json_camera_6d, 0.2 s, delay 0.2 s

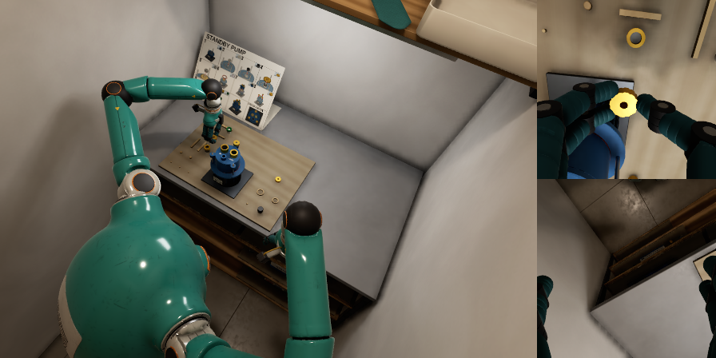R 39 210 822, -11 57 82, -49 -74 45, 126, tips 0 -75 146, 12 74 147, -12 74 147. L -216 -170 1313, -10 57 82, 46 -70 54, 15, tips 0 16 145, 12 -15 146, -12 -17 146. Base. Camera 1145, 11 -57 -82
{"right": {"position": [0.039, 0.210, 0.822], "rotation": [-0.865, 0.352, -0.357, -0.490, -0.745, 0.453], "gripper": 0.126, "thumb": [0.000, -0.075, 0.146], "index": [0.012, 0.074, 0.147], "middle": [-0.012, 0.074, 0.147]}, "left": {"position": [-0.216, -0.170, 1.313], "rotation": [-0.884, -0.428, 0.189, 0.457, -0.705, 0.543], "gripper": 0.015, "thumb": [0.000, 0.016, 0.145], "index": [0.012, -0.015, 0.146], "middle": [-0.012, -0.017, 0.146]}, "base": [0.000, 0.000, 0.000]}

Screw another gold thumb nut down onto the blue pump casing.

{"right": {"position": [0.039, 0.210, 0.822], "rotation": [-0.865, 0.352, -0.356, -0.490, -0.745, 0.453], "gripper": 0.126, "thumb": [0.000, -0.075, 0.146], "index": [0.012, 0.074, 0.147], "middle": [-0.012, 0.074, 0.147]}, "left": {"position": [-0.210, -0.149, 1.237], "rotation": [-0.924, 0.246, -0.294, -0.368, -0.785, 0.499], "gripper": 0.000, "thumb": [0.000, 0.005, 0.141], "index": [0.012, -0.007, 0.143], "middle": [-0.012, -0.007, 0.143]}, "base": [0.000, 0.000, 0.000]}
